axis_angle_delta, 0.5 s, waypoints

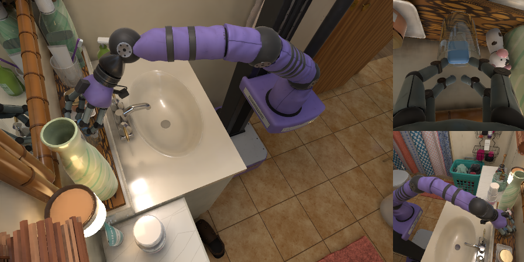R 43 -791 1070, 15 -68 -72, 98 22 0, 35, tips 18 -25 146, 18 26 147, -18 12 143, -18 -13 143. Camera 449 -683 1629, -42 28 -86, 40 91 11

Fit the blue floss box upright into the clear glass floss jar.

position: -0.1 0.0 0.0; gripper: 4.0; thumb: 0.0 -0.3 0.0; index: 0.0 0.2 0.0; middle: 0.0 0.3 0.0; ring: 0.0 -0.3 0.0
